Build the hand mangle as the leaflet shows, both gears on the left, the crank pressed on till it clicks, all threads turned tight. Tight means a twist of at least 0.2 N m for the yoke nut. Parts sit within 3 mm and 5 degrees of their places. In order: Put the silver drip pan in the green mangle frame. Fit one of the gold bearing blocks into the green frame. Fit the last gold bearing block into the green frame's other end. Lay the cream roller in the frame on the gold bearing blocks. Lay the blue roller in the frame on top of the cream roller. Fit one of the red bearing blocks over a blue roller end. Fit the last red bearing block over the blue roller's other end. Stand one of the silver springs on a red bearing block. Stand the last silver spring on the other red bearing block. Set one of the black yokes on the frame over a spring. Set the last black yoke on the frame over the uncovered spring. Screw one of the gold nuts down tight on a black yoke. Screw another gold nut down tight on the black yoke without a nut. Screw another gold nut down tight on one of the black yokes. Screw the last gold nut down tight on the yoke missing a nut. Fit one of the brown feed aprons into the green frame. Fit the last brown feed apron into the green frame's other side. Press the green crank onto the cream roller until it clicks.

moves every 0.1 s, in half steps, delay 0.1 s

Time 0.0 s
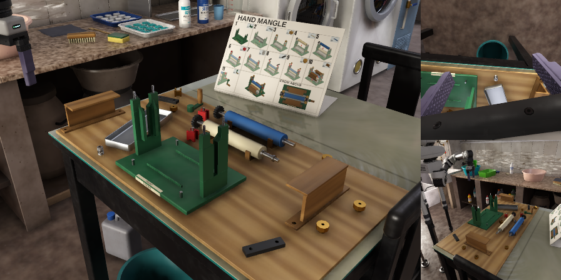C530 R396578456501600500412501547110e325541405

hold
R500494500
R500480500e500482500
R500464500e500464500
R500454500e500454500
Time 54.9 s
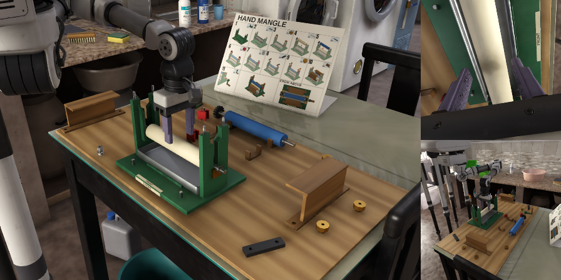C530 R484622473499600500428499431057e409547520

R602492553500502500500
R606510555
R605524557501500498500
R602532558
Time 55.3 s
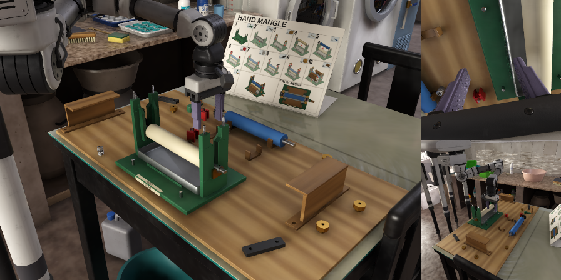C530 R503618483499600499427498432063e423547520

R602534558
R601536559501502498500
R602534560
R601532559
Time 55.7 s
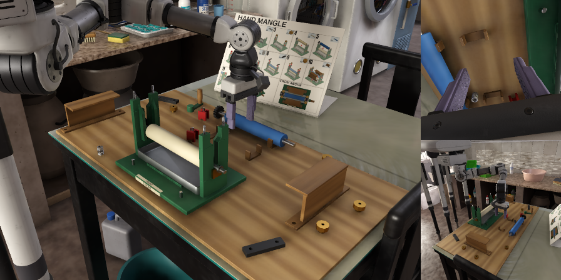C530 R525625495499600499427498432063e439553519

R593526556502500497500
R580522549
R559514538
R538508526
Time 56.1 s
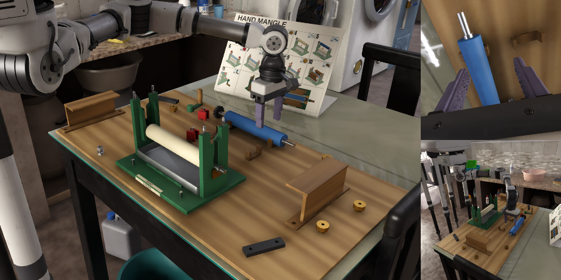C530 R544631506499600499427498432063e455558513

R519504514
hold
hold
hold
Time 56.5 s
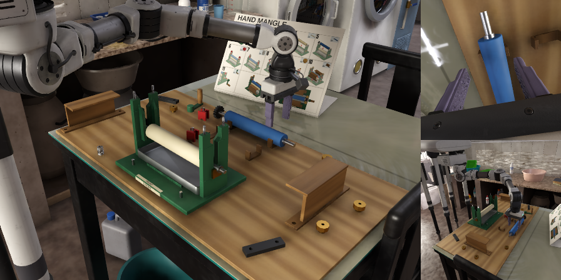C530 R549632509499600499427499432063e460560511

R488502509
R476506519
R460508535
R451512543
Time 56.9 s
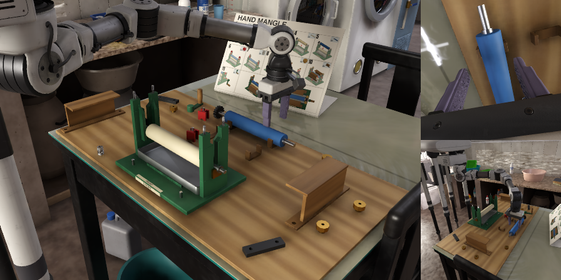C530 R547633511500600499427499432063e457560512

R447520545502498501500
R452530542
R466544529
R483554517
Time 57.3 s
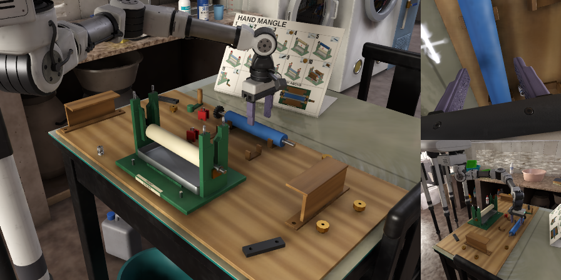C530 R536637520500600500427500431063e448561517

R494546505
R499530502
R501514498
hold
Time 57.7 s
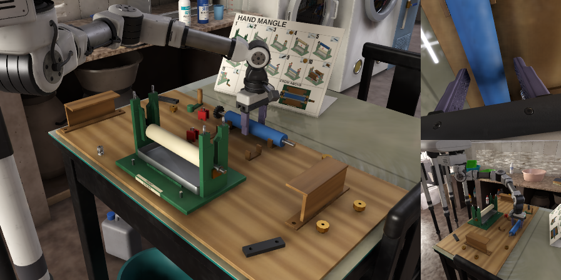C530 R534646522499600500428499431063e446566517

R500500500
R500500500500500500460
R500500500500500500460
R500500500500500500460
R500500500500500500460
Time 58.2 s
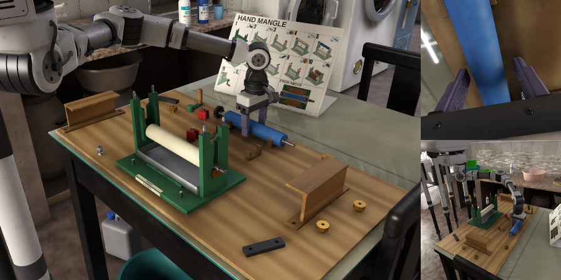C530 R534647522499600500428500431060e447566517

R500500500500500500460
R495500496499500502490
R497500498499500502490
R497500498499500502490
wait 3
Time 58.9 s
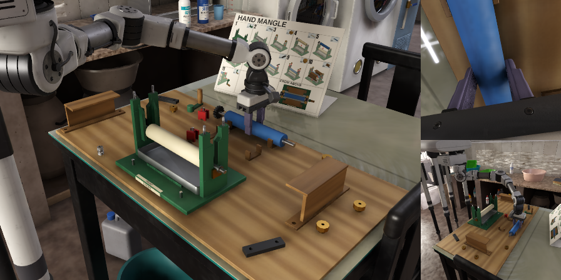C530 R534646523499600500428500431040e447566517

hold
R494480495
R490456490
R470426473
R450410456e445450514
R438402447e432448515
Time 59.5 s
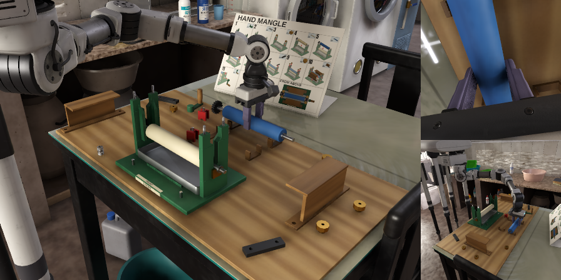C530 R532639520499600500428499431040e444561518

R432406440e433448510
R429408438e434444506
R427416434e434450501
R425418433499500502500e438448497
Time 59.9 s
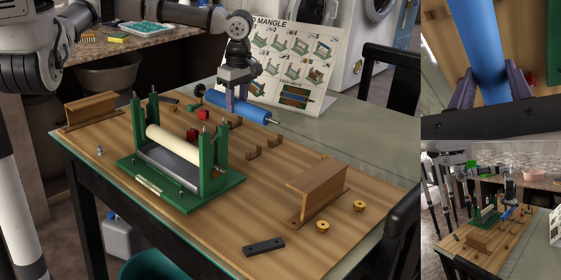C530 R518620508499600500428500431040e429550520

R425422430e439446492
R422426427
R420432423499500502500
R418442420
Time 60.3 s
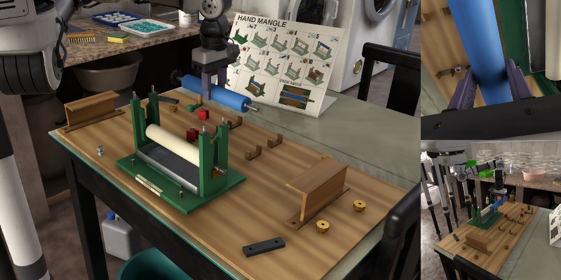C530 R502604494499600500428500431040e416540519

R418454420
R424476424
R437496434499500502500
R462514457
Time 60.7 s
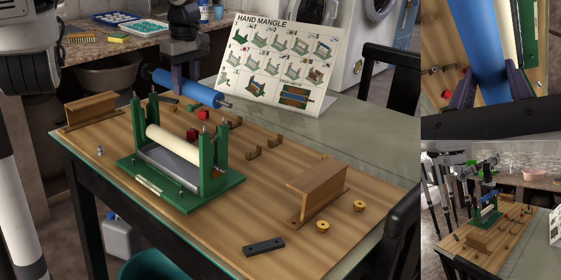C530 R486595478499600501427500431040e404533516

R485524484
R498518496
hold
R500496500
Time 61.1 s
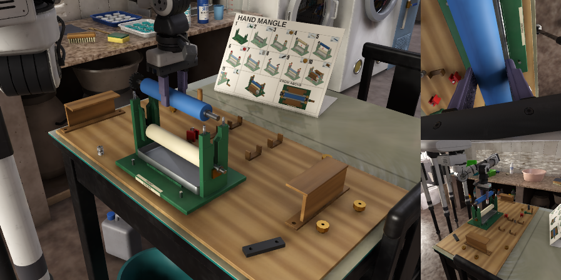C530 R481599472499600500427499431040e403534516

hold
R500500500
R502510501
R502522501
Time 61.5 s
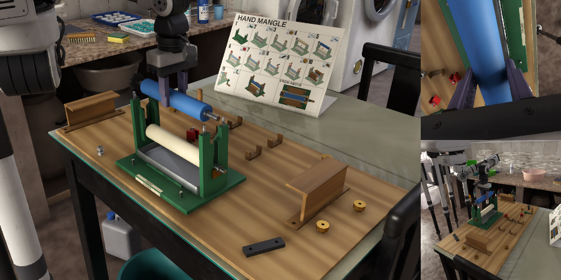C530 R481599472499600500427499431040e403534516

R500538500
R501548498
R500546497
R498538499
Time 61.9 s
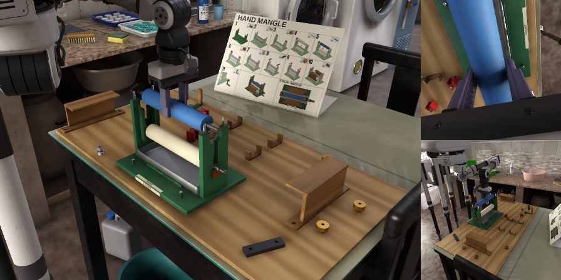C530 R481608472499600500428499431040e404537517

R499528502
R500520500
R500516500
R498518499
